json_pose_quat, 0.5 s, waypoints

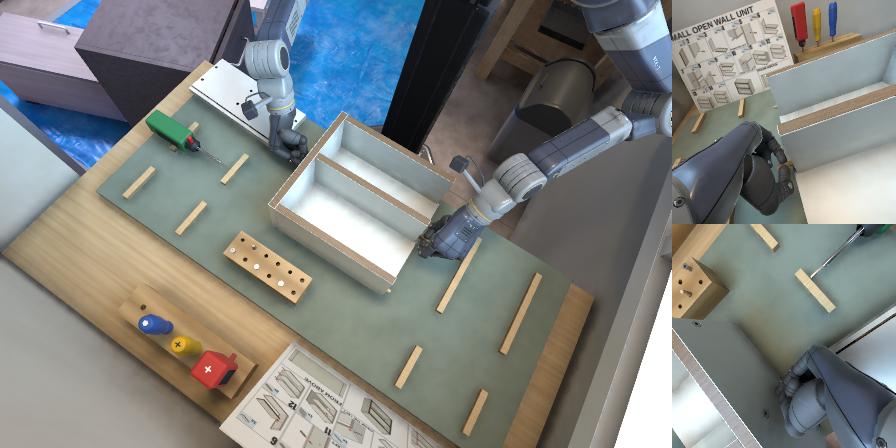R 446 -65 70, 0 87 -50, 33 -47 -82, 0, tips 21 44 80, 17 48 124, 6 43 74, -10 40 67, -22 39 60. L 447 243 57, 4 -34 -94, -99 -11 0, 0, tips 17 -37 106, 19 -53 108, 6 -45 63, -11 -43 56, -22 -41 51. Base. Camera 800 183 840, -33 -14 -93, -55 83 7
{"right": {"position": [0.446, -0.065, 0.070], "rotation": [0.493, -0.854, -0.145, -0.084], "gripper": 0.000, "thumb": [0.021, 0.044, 0.080], "index": [0.017, 0.048, 0.124], "middle": [0.006, 0.043, 0.074], "ring": [-0.010, 0.040, 0.067], "little": [-0.022, 0.039, 0.060]}, "left": {"position": [0.447, 0.243, 0.057], "rotation": [0.116, 0.732, -0.659, 0.132], "gripper": 0.000, "thumb": [0.017, -0.037, 0.106], "index": [0.019, -0.053, 0.108], "middle": [0.006, -0.045, 0.063], "ring": [-0.011, -0.043, 0.056], "little": [-0.022, -0.041, 0.051]}, "base": [0.000, 0.000, 0.000]}

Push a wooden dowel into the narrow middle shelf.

{"right": {"position": [0.446, -0.064, 0.070], "rotation": [0.491, -0.854, -0.148, -0.085], "thumb": [0.021, 0.044, 0.081], "index": [0.017, 0.047, 0.124], "little": [-0.023, 0.039, 0.060]}, "left": {"position": [0.446, 0.237, 0.056], "rotation": [0.117, 0.732, -0.658, 0.133], "thumb": [0.021, -0.049, 0.100], "index": [0.022, -0.040, 0.099], "little": [-0.022, -0.041, 0.052]}}
